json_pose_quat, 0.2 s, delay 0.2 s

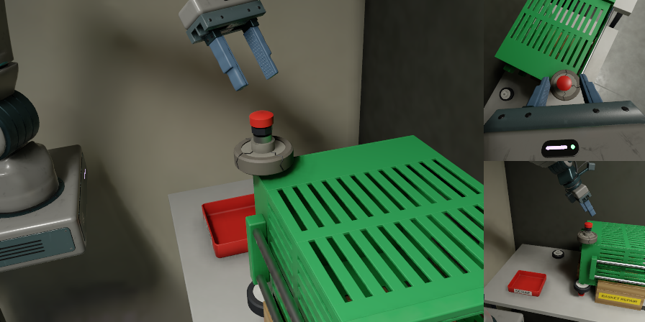R 482 -312 486, 27 -51 -82, -88 -48 1, 50. Base. Camera 307 -927 691, 20 86 -47, 96 -27 -7
{"arm": {"position": [0.482, -0.312, 0.486], "rotation": [0.157, 0.820, -0.485, 0.259], "gripper": 0.050}, "base": [0.000, 0.000, 0.000]}

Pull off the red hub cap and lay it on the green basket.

{"arm": {"position": [0.487, -0.315, 0.448]}}
